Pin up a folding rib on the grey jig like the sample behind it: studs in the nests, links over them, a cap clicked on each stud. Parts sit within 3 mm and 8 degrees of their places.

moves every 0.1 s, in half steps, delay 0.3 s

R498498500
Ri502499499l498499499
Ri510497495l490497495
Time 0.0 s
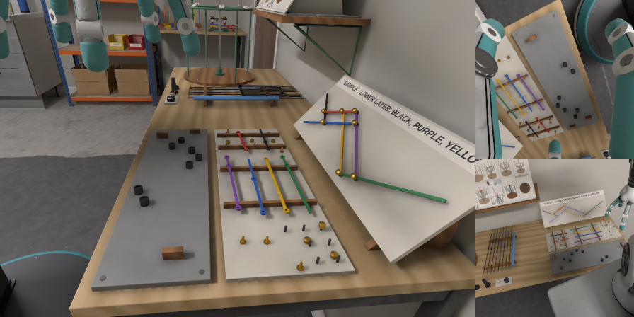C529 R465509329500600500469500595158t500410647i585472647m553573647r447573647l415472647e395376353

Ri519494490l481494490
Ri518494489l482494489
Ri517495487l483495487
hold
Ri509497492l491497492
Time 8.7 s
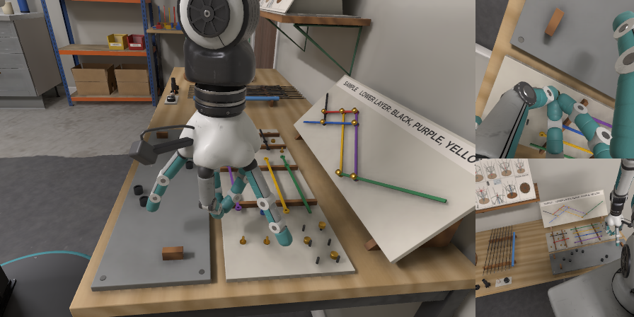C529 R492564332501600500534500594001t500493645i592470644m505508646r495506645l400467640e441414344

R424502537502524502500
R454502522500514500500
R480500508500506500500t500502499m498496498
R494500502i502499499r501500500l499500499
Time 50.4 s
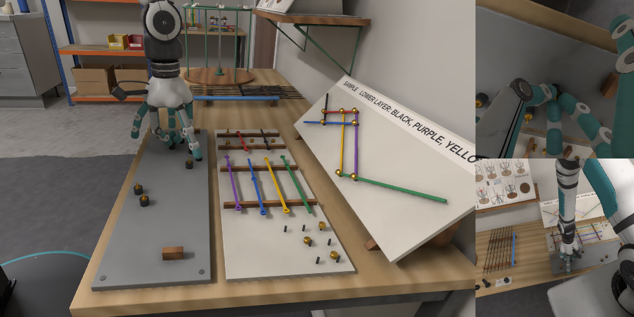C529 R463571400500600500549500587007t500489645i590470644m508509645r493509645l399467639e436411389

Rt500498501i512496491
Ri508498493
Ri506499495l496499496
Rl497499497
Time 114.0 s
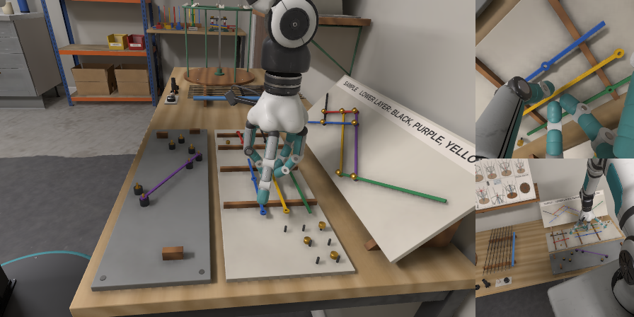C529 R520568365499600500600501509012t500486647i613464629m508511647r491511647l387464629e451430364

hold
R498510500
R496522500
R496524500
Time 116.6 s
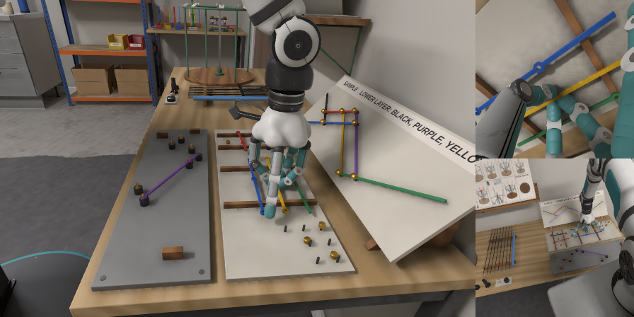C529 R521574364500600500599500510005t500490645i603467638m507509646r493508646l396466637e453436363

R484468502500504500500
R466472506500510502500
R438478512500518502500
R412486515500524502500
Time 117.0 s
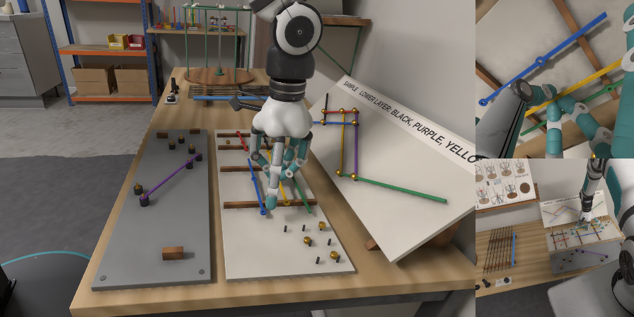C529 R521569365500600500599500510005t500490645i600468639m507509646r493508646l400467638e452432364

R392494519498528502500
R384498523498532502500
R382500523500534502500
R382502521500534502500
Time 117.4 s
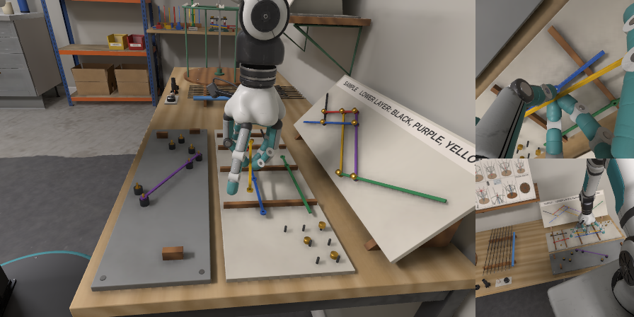C529 R506565367499600500600501495005t500490645i600468639m507509646r493508646l400468639e447421365

R388506519500530504500
R400508517500526504500
R428506513500520502500
R456504508500514500500
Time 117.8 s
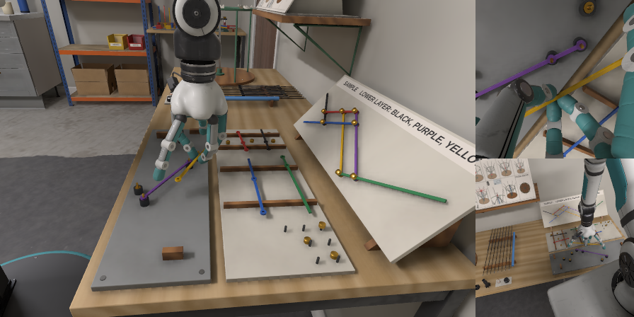C529 R480566373498600499595502470005t500490645i600468639m507509646r493508646l400468639e441411369

R480502502
R494500500
R498498500500500502500
hold
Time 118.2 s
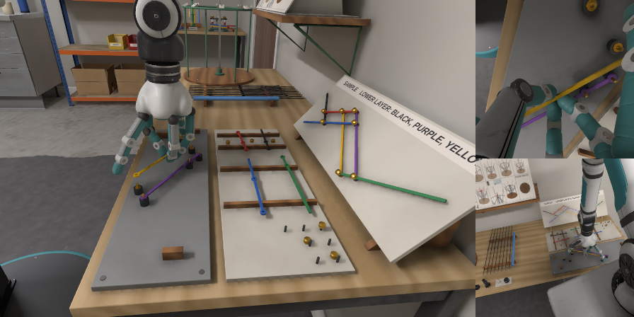C529 R466567375497600500591502458005t500490645i600468639m507509646r493508646l400468639e438408371

hold
R498506498500496498500
R498514498500496496500
R498512498500498496500
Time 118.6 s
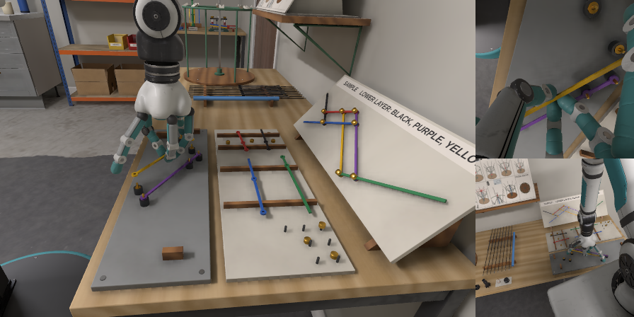C529 R466567375496600499590503458005t500490645i600468639m507509646r493508646l400468639e438408372

R500508498500498496500
R500504498
R498504498
R498504498
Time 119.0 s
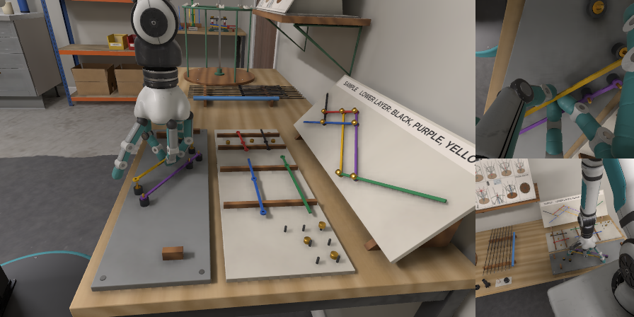C529 R466570375499600499591501459005t500490645i600468639m507509646r493508646l400468639e440409372

R498506498
R498506500
R500506500
R500506500
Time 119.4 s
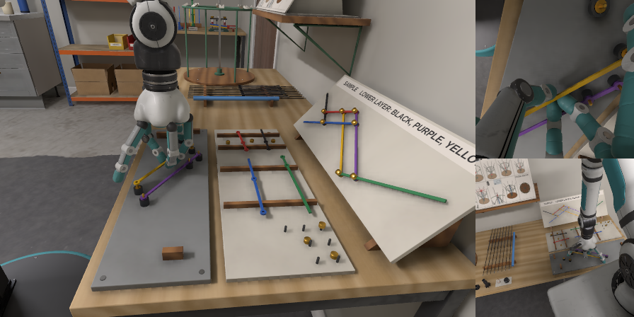C529 R466571375499600499592500460005t500490645i600468639m507509646r493508646l400468639e440410372

R500504498
hold
R498500498
hold
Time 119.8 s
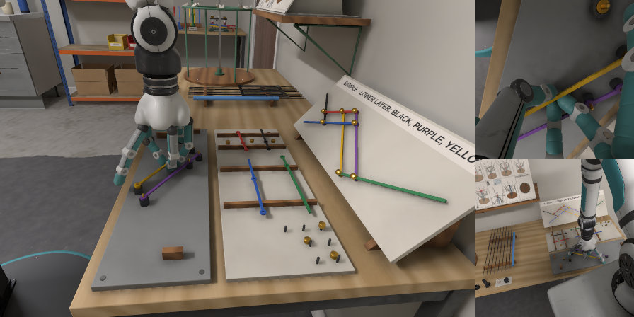C529 R466573375499600499592500460005t500490645i600468639m507509646r493508646l400468639e441412372

hold
hold
Rm499499499r501499499
Rt500501500m500499500r501500500
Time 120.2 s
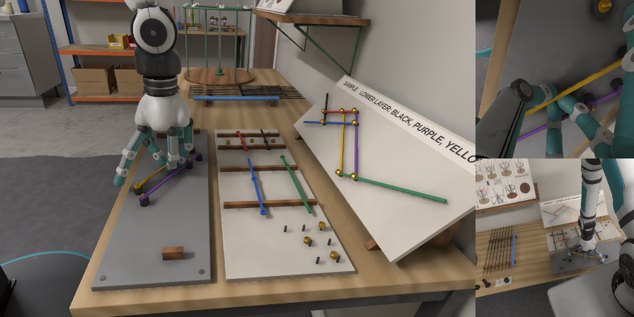C529 R466573375499600499592500460005t500490645i600468639m507509646r493508646l400468639e441412372

R500496500t500499500m500501500r500501500
R500490500m500501500r499501500
R500484500t500499500m501501500
R502476500t500499500
R508470506500498500500
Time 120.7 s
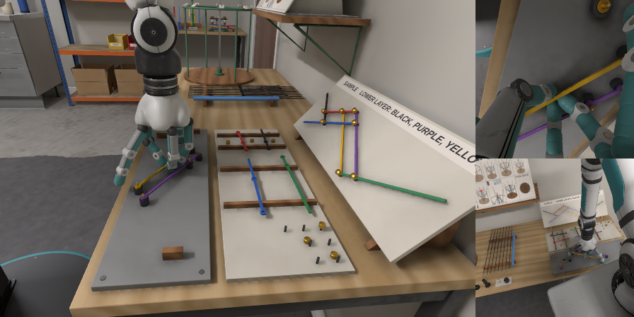C529 R466573375499600499592500460007t500489646i600468639m507509646r493509646l400468639e441412372

R528472522500492500500t500499500i506498496m500501500r500501500l494498496
R554478538500484500500t500498501i509497493r500502500l492497494
R578488557500478500500i510497493m500501500l491497493
R595494569500474500500i507497494l493498494
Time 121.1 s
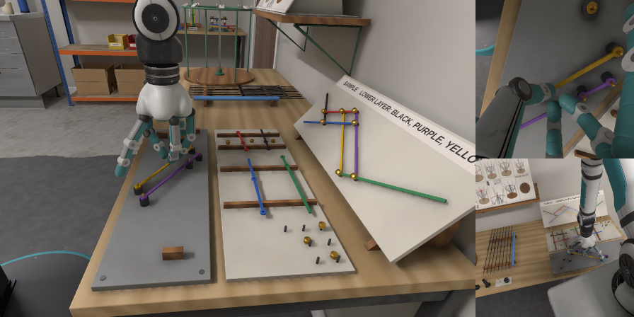C529 R468568376500600499592500461008t500488646i600468639m508510646r492509646l399468639e439408372

R601496573502474500500l495498496
R601498573502472498500i502499498
R601502573502472498500
R599504573502472500500i501500499
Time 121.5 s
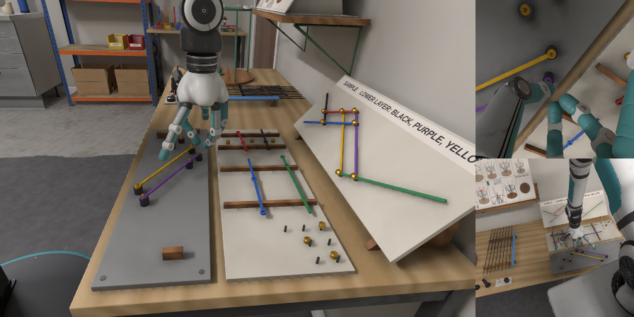C529 R486565390499600499597500477011t500486646i611464631m508511646r492511646l390464631e440411378

R595506569500474500500
R584506561500478498500
R560506542502484498500
R536502524502490498500
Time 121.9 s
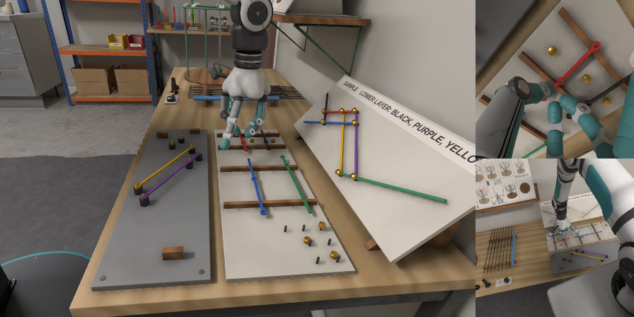C529 R508566406499600500600501498011t500486646i612463630m508511646r492511646l387463629e445424386

R516500508
hold
hold
hold
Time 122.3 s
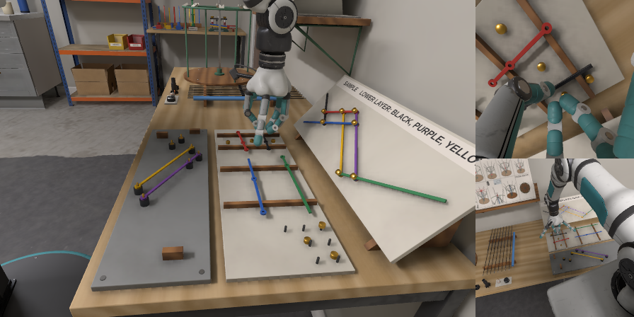C529 R520568414499600500600501509011t500486646i613463629m508511646r492511646l387463629e448436390

hold
hold
hold
R500498496
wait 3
R498510500
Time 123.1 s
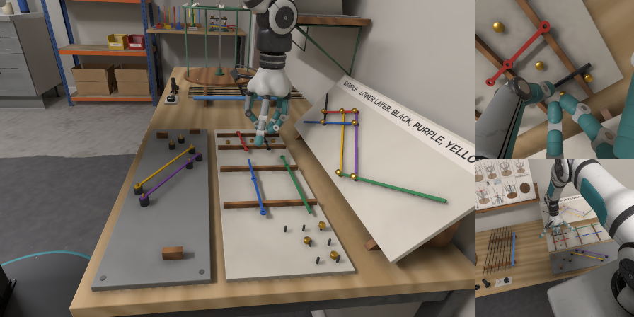C529 R520568414500600500600500509011t500486646i613463629m508511646r492511646l387463629e449437390

R498522498
R498524498
R498520498
R498512498
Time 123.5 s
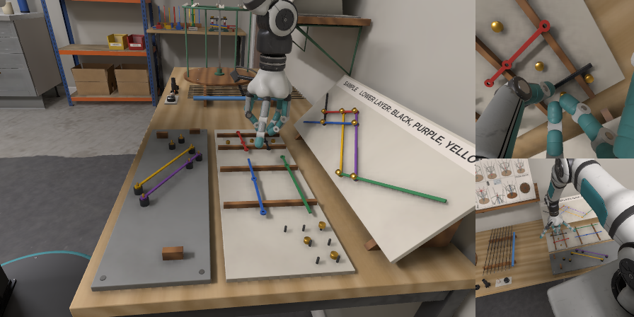C529 R520570414500600500600500509011t500486646i613463629m508511646r492511646l387463629e449437390

R498506498
R500502498
hold
R498498498
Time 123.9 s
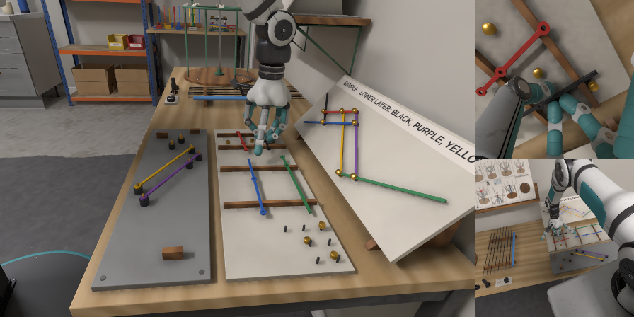C529 R520574414500600500600500509011t500486646i613463629m508511646r492511646l387463629e450441390

Rt500502500m499499500r500499500
Rt500504500m498497500r502497500
Rt500503499i499500501m498498499r501498499
Rt500501500i501500500m499499500r500500501
Rt500501500m498498500r502498500
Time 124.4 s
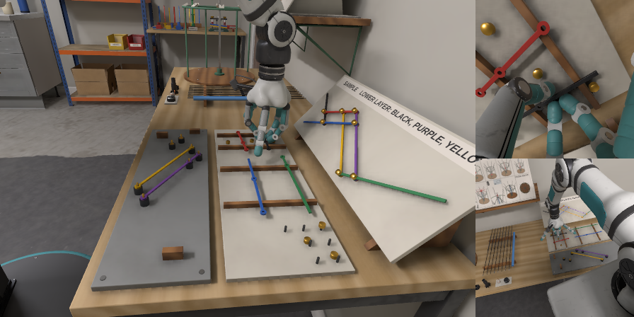C529 R520574414500600500600500509010t500487647i613463629m508511646r492511646l387463629e450441390

Rt500503499i498501502m498498499r502498499
Rt500504498i496501503m497497498r503497498l503501503
Rt500504498i496501503l505502504
Ri497501502l505502504
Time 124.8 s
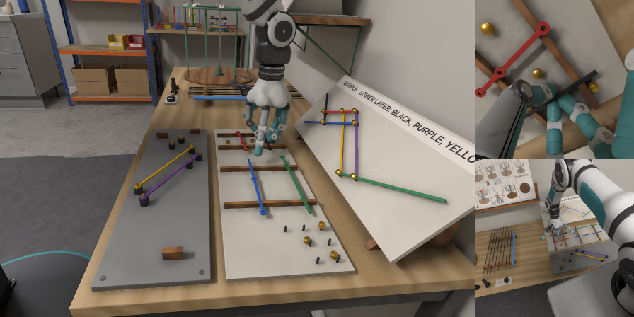C529 R520574414500600500600500509006t500489647i613464629m507509647r493509647l387463629e450441390

Rl504501503
Ri502499499l506502505
Rl506502504
R498492498
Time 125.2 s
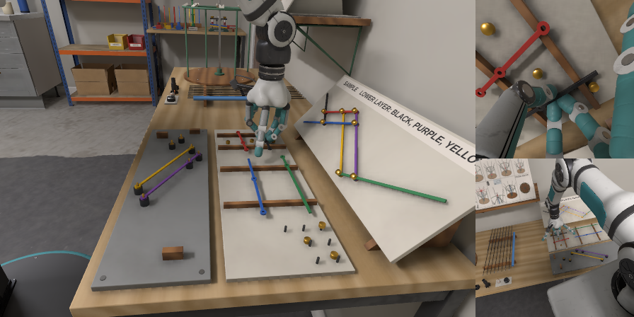C529 R520574414500600500600500509005t500491646i604466637m507508647r493509646l393465634e450441390

R498486498i500500499l503501502
R500476498i498501501
R496470498i497501502m497497498
R482468498500504500500i496501503
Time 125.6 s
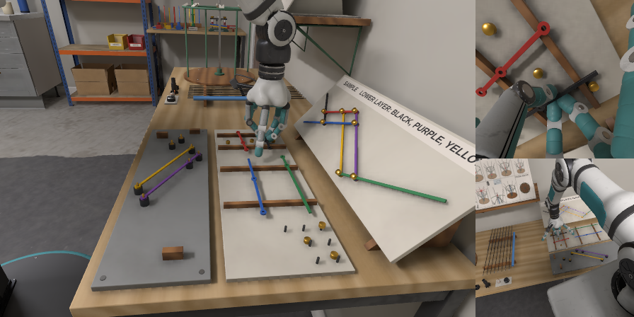C529 R520573414500600500600500509005t500491646i605466636m507508647r493509646l399467638e450441390

R460472498500512500500
R426478497500524502500
R394486497500532502500
R372496497498538502500
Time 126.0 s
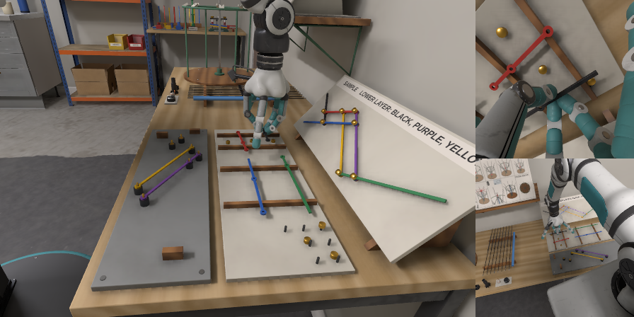C529 R518567414500600500600500506005t500491646i602467638m507508647r493509646l400467639e448435390

R362502497498542502500
R366506495498542504500
R382506495498536504500
R414506497500526502500
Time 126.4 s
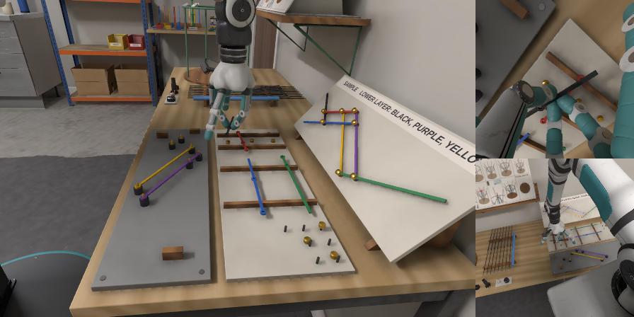C529 R494566414499600499598501481005t500491646i600467639m506508647r493509646l400467639e442421392

R446504498500516502500
R474502496500508502500
hold
R500498498
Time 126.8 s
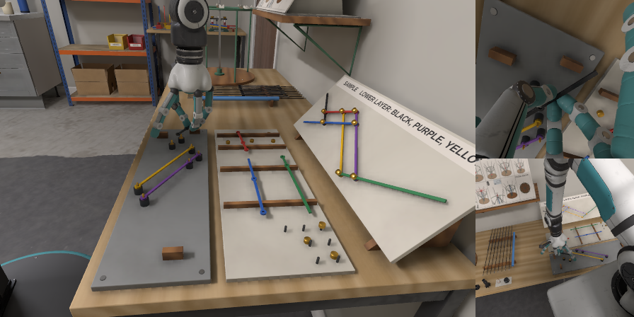C529 R472567413498600499591502458005t500491646i600467639m506508647r493509646l400467639e435412395

hold
hold
R498504498500504498500
R498510498502506496500
R498512500502504496500
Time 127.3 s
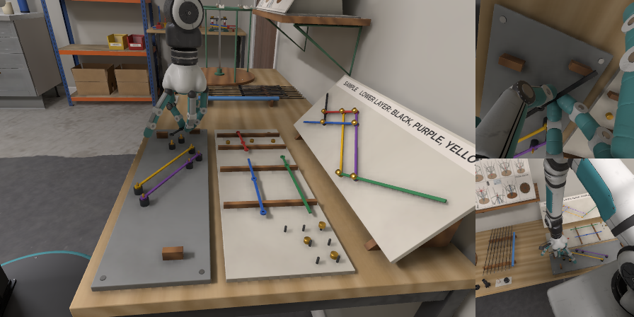C529 R470567413497600499590502456005t500491646i600467639m506508647r493509646l400467639e434412395

R498508498502502496500
R498504498
R498504498
R500504498
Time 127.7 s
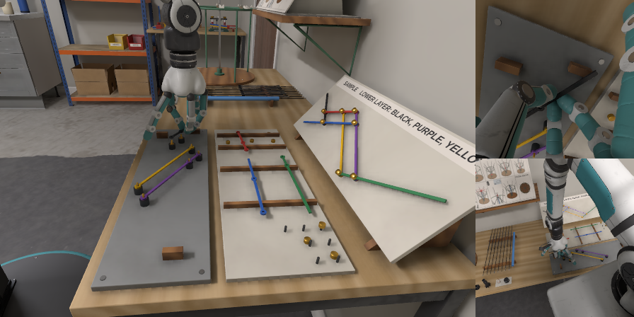C529 R470569413499600499589501454005t500491646i600467639m506508647r493509646l400467639e435413396

R500504498
R500504498
R498506498
R498506498
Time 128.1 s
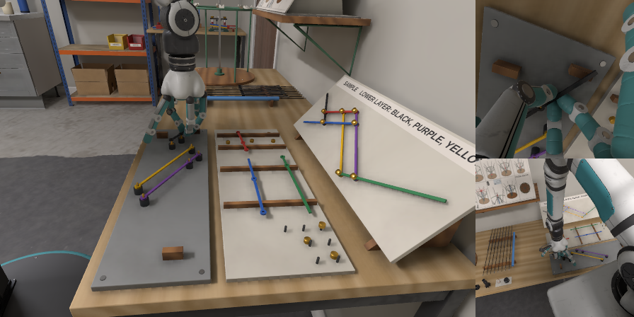C529 R470571413500600500588500453005t500491646i600467639m506508647r493509646l400467639e435414396

R500504498
R500502498
hold
hold
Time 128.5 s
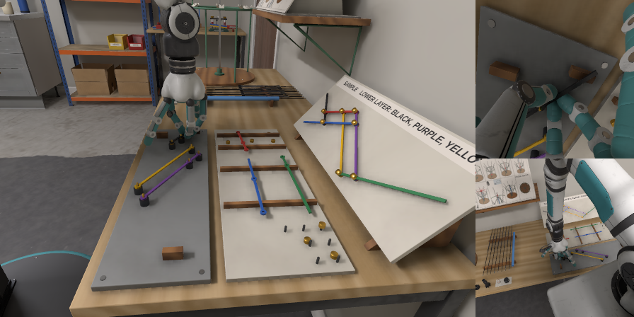C529 R470572413500600500589500453005t500491646i600467639m506508647r493509646l400467639e436415396

hold
Rt500501499m498498499r501499499
Rt500501500m500499500r500499500
Rt500499500m500501500r500501500
Rm501501500r500501500
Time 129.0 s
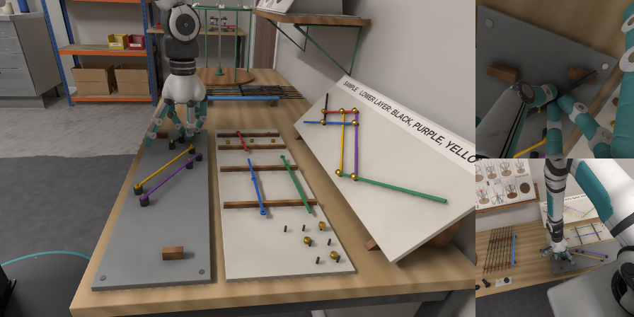C529 R470573413500600500589500453005t500491646i600467639m506508647r493509646l400467639e436415397

Rt500499500r499501500
Rt500499500m501501500r499501500
Rt500498500m501502500
Rt500498500i505499497r500501500l495499497
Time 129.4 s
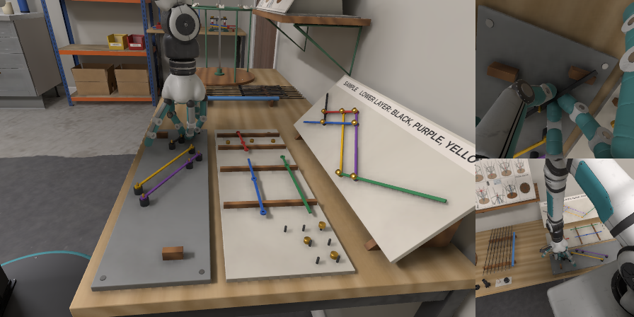C529 R470573413500600500589500453007t500489646i600467639m507509647r492510647l400467639e436415397

Rt500498500i508497494l492497494
Ri509497493l491497493
R498494498t500499500i507498494l493498494
R498488498i505499496l495499496
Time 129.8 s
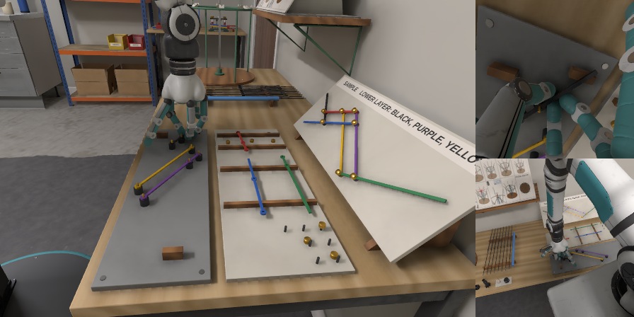C529 R470573413500600500589500453011t500487646i603466637m508511647r492511647l397467637e436415397

R500480498500498500500l498499498
R504474498500496500500i502499498l498499498
R522472498500488500500
R546474496500476500500
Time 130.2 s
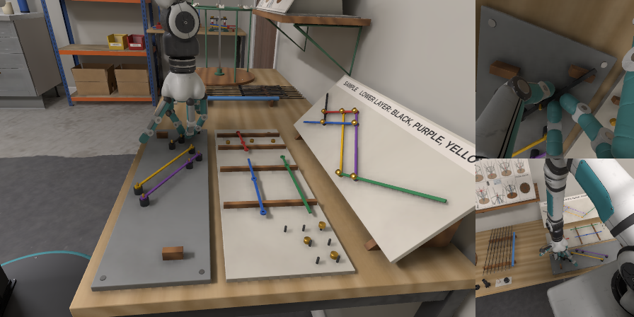C529 R470571413500600500589500454012t500486646i611464631m509511647r492511647l389464631e436414396

R574482497500460500500
R596494495500446500500
R606502495500440500500
R604506495500442500500
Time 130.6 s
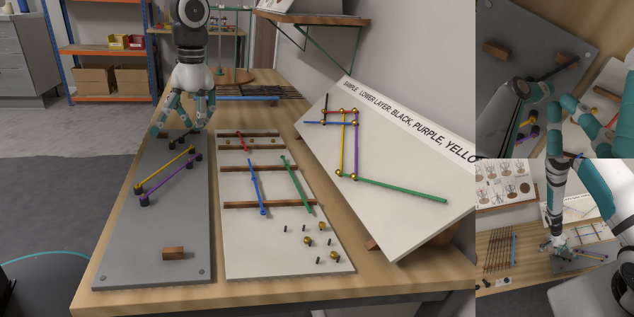C529 R477566413500600500594500466012t500486646i613463629m509511647r492511647l388463630e435412394

R584508497500452498500
R556506498500468498500
R528502498500484498500
R510500498
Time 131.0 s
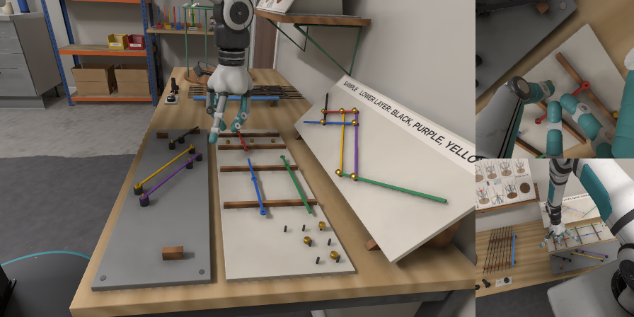C529 R499567412499600500600501508012t500486646i613463629m509511647r492511647l388463630e442421391

R502498498502498500500
hold
R498498498
hold
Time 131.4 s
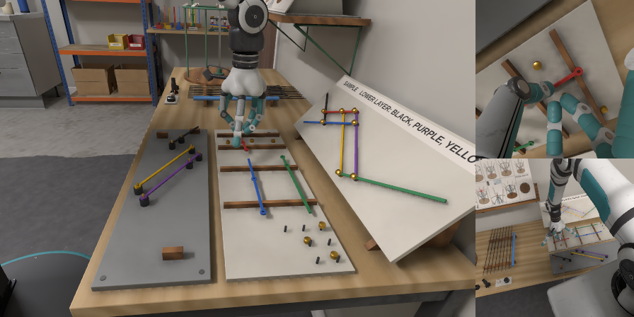C529 R505568412500600500598500520012t500486646i613463629m509511647r492511647l388463630e444426391

hold
R498510498
R498522498
R498526498
R498520498
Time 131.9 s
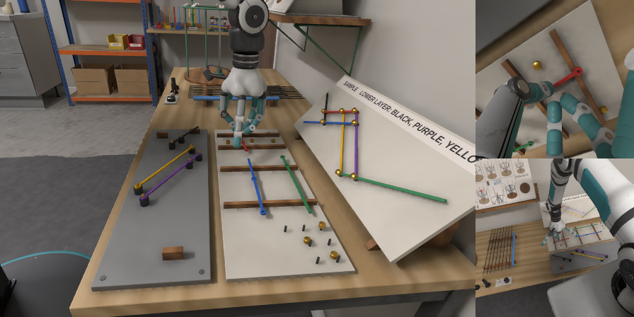C529 R505568412500600500598500520012t500486646i613463629m509511647r492511647l388463630e445426390

R498512498
R498506498
hold
R500500498
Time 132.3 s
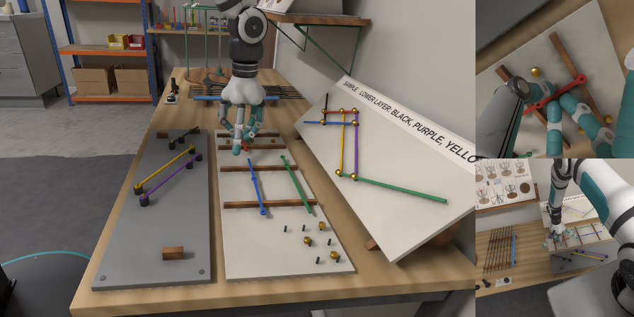C529 R505573412500600500598500520012t500486646i613463629m509511647r492511647l388463630e446430391

Rt500501500m498498500r501498500
Rt500503500
Rt500504498i499501501m497497498r502497498l501500501
Rt500501500i500500499m499498499r501499499l499500499
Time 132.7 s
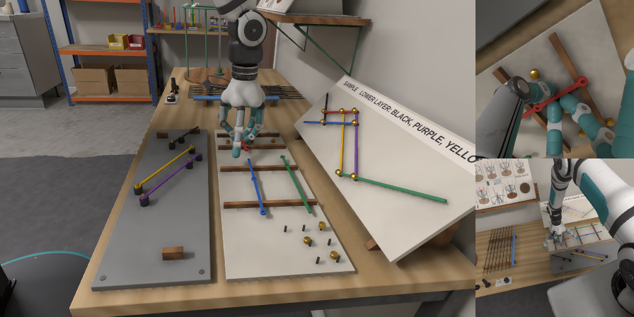C529 R505574412500600500598500520012t500486646i613463629m509511647r492511647l388463630e446431391

Ri501500499
Rt500502499i499500501m498497499r502498499l501500501
Ri496501504l503501502
Ri494502505l504501503
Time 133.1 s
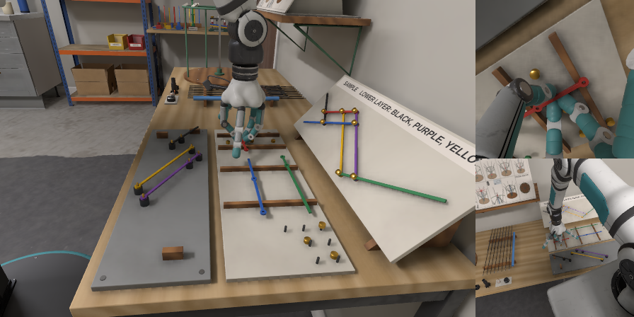C529 R505574412500600500598500520006t500489646i611464630m507509646r493509646l388463630e446431391

Ri495502505l504501503
Ri495502504l506502505
Ri495502504l506502505
Ri497501502l506502504
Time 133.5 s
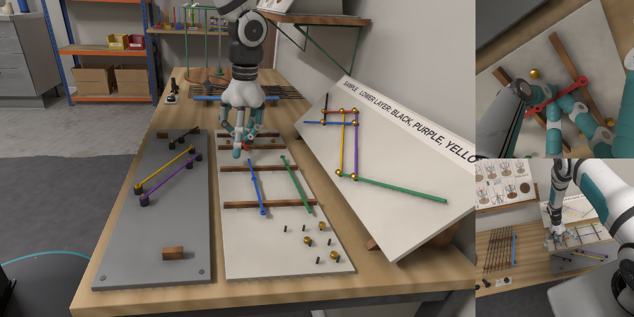C529 R505574412500600500598500520005t500489646i609464633m507508646r493508646l391465633e446431391

R498492498i497501502l503501502
R498484498l502501501
R498476498i497501502
R496472498
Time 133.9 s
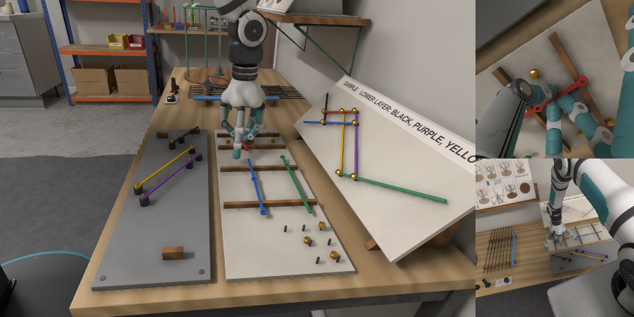C529 R505574412500600500598500520005t500489646i603467637m507508646r493508646l398467638e446431391

R484470494500496500500
R464472486498488500500
R432480473500478502500
R402490463500468504500
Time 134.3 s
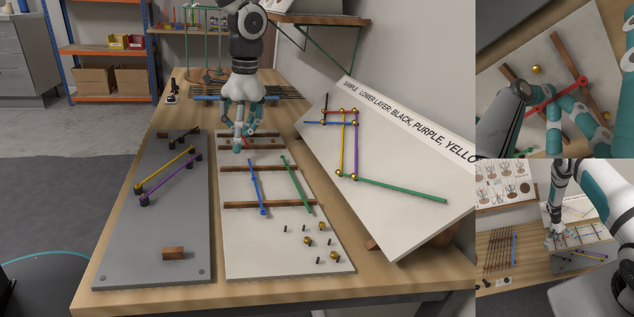C529 R505570412500600500598500520005t500489646i600467639m507508646r493508646l400468639e445427390

R390500457500464504500
R394506459500466504500
R420508469500474504500
R450504482500484502500
